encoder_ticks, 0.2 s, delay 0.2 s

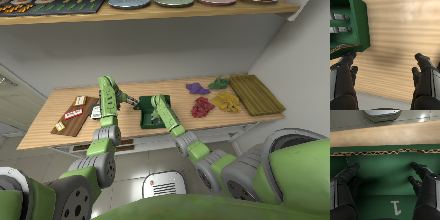R joints -21 15 25 53 142 114 77, 536 -25 876, 0 0 -100, 7 100 0, 110, tips 18 -63 147, 18 63 146, -18 63 146, -18 -64 146. L joints 6 30 18 58 145 130 36, 632 204 990, 7 -19 -98, 7 98 -19, 126, tips 19 74 146, 18 -72 147, -18 -74 147, -18 74 147. Torso joints 826. Base. Camera 101 -8 1662, 56 -7 -82, -13 -99 0
1813,2219,2338,2651,3667,3347,2926,110,18,-63,147,18,63,146,-18,63,146,-18,-64,146,2114,2391,2256,2713,3693,3531,2462,126,19,74,146,18,-72,147,-18,-74,147,-18,74,147,826,0,0,2048

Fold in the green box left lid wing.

1814,2223,2321,2644,3680,3321,2940,109,18,-61,147,18,63,147,-18,63,147,-18,-56,147,2076,2243,2319,2859,3684,3585,2479,126,19,74,146,18,-75,147,-18,-74,147,-18,74,147,825,0,0,2048
